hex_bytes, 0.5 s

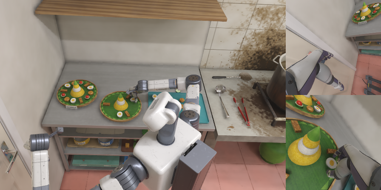R -19 1225 1269, 1 100 0, -49 0 87, 32, tips 15 15 125, 15 79 126, 7 44 74, -10 40 66, -22 40 58. L -452 1023 669, 0 100 0, 72 0 -70, 96, tips 15 12 123, 21 -106 124, 4 -106 125, -13 -107 122, -28 -104 102. Base. Camera 1268, 3 68 73, 100 -4 0

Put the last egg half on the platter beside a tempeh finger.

6347A46DD7F481451AAB98008008008008008008008008008008008008047F9811800800800800800800000800800800800800800800800800800800800800800800800800800
